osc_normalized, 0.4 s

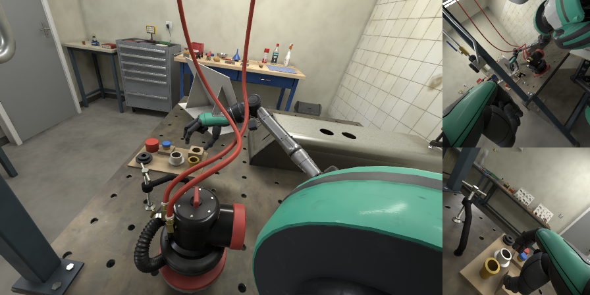R 507 -456 96, 27 30 -91, 62 67 41, 52, tips 15 13 124, 24 80 125, 6 80 126, -10 40 66, -21 39 60. L 346 315 218, 5 -42 -91, -9 90 -42, 0, tips 21 -44 80, 17 -47 124, 6 -44 74, -10 -40 66, -22 -38 60. Base. Head -50 28. Camera 125 -70 444, 49 -68 -55, -76 -64 11

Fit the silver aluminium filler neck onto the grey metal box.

[0.276, 0.279, -0.046, -0.212, 0.204, 0.023, -0.08, 0.000, 0.000, 0.000, 0.000, 0.000, 0.000, 0.000, 0.000, 0.000, 0.000, 0.000, 0.000, 0.000, 0.000, 0.000, 0.000, 0.000, 0.000, 0.000, 0.000, 0.000, 1.00, 0.000, 0.000, 0.000, 0.000, 0.000, 0.000, 0.000, 0.000, 0.000, 0.000, 0.000, 0.000, 0.000, 0.000, 0.000, 0.000, 0.000, 0.000, 0.000, 0.000]
